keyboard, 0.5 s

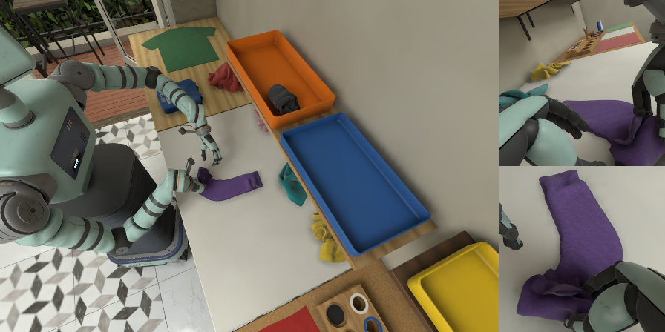R -210 880 441, -25 70 67, 67 62 -40, 7, tips 12 30 104, 18 49 105, 3 49 105. L -161 841 518, -18 89 -42, -86 7 51, 39, tips 13 -14 104, 18 -65 105, 3 -66 105. Base. Camera 1696, 1 86 51, 100 -1 0

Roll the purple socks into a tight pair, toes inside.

R> d4 f1 s2 i9 j15 x1 L> a8 r1 w1 k8 l14 z2 thumb 0 1 0 index 0 -1 0 middle 0 -1 0
